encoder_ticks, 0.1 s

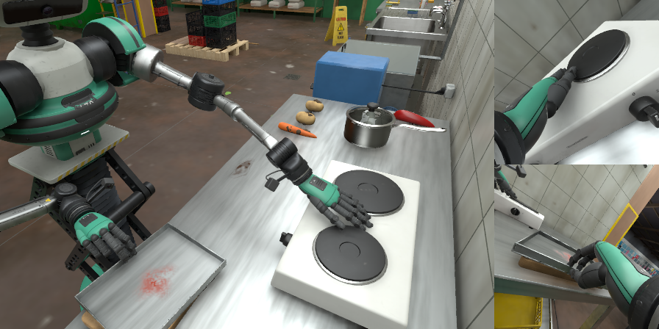R joints 35 62 -99 136 -51 -95 114, 337 -180 42, 65 -6 -76, 73 -24 64, 0, tips 18 43 122, 30 55 125, 5 57 125, -10 43 56, -22 42 51. L joints 70 16 -74 43 -141 38 -141, 734 130 40, 21 -1 -98, -98 6 -21, 30, tips 55 -104 75, 27 -143 97, 4 -154 102, -18 -145 97, -40 -123 85. Torso joints 318. Camera 815 -449 635, -38 71 -59, 89 46 -2
2442,2748,922,3599,1472,967,3344,0,18,43,122,30,55,125,5,57,125,-10,43,56,-22,42,51,2845,2226,1208,2542,440,2475,447,30,55,-104,75,27,-143,97,4,-154,102,-18,-145,97,-40,-123,85,318

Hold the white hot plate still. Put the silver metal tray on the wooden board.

2438,2742,922,3586,1467,968,3350,0,19,70,108,19,36,115,5,38,112,-10,43,56,-21,42,51,2849,2201,1211,2493,497,2484,387,14,54,-103,75,30,-142,97,3,-140,114,-18,-145,97,-38,-119,89,318
